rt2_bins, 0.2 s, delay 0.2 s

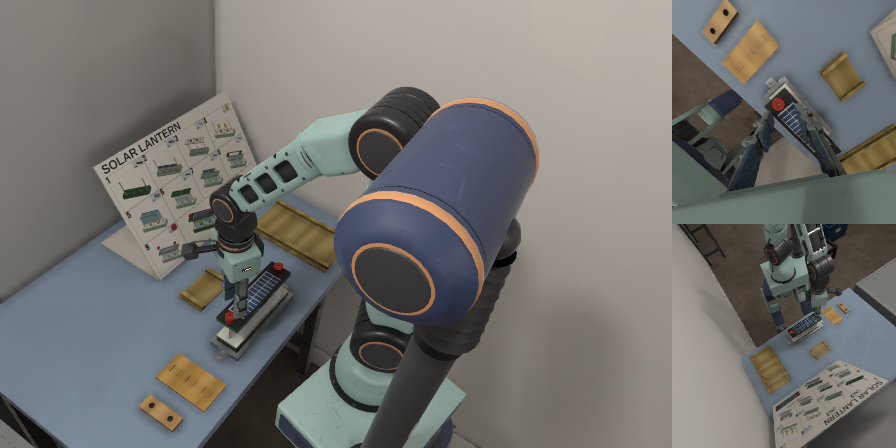R 335 65 154, 0 0 -100, 97 -26 0, 39. Base. Camera -154 472 1025, 41 -59 -70, -72 -68 15

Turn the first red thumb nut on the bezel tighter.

0 130 117 128 128 128 208 184 128 128 128
